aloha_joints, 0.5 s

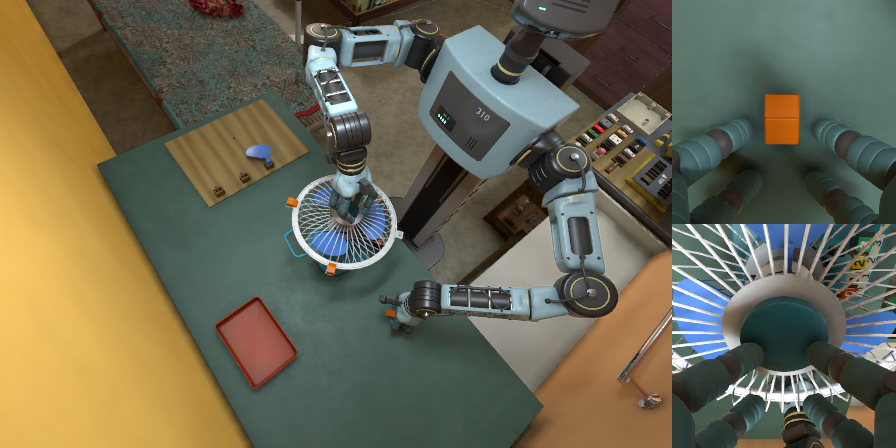R joints 94 24 -81 92 100 -83 -110, 464 18 287, 0 31 -95, -100 0 0, 25, tips 18 -20 131, 19 21 131, -19 20 131, -19 -20 131. L joints 76 59 -106 101 76 -64 86, 437 280 15, 1 0 -100, -77 -63 0, 35, tips 19 25 131, 19 -26 131, -19 -22 131, -19 21 131. Torso joints 713. Base. Camera 781 246 971, -34 -29 -89, -80 59 11
[1.326, 1.026, -1.853, 1.758, 1.331, -1.113, 1.492, 0.31, 0.019, 0.025, 0.131, 0.019, -0.026, 0.131, -0.019, -0.022, 0.131, -0.019, 0.021, 0.131, 1.633, 0.411, -1.420, 1.613, 1.742, -1.449, -1.928, 0.22, 0.018, -0.020, 0.131, 0.019, 0.021, 0.131, -0.019, 0.020, 0.131, -0.019, -0.020, 0.131, 0.713, 0.000, 0.000, 0.000]

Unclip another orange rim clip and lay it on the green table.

[1.477, 1.091, -1.797, 1.877, 1.429, -1.289, 1.294, 0.27, 0.019, 0.024, 0.130, 0.019, -0.023, 0.131, -0.019, -0.023, 0.131, -0.019, 0.024, 0.131, 1.611, 0.419, -1.431, 1.623, 1.730, -1.427, -1.929, 0.31, 0.019, -0.021, 0.132, 0.019, 0.029, 0.133, -0.019, 0.020, 0.131, -0.019, -0.020, 0.131, 0.717, 0.000, 0.000, 0.000]
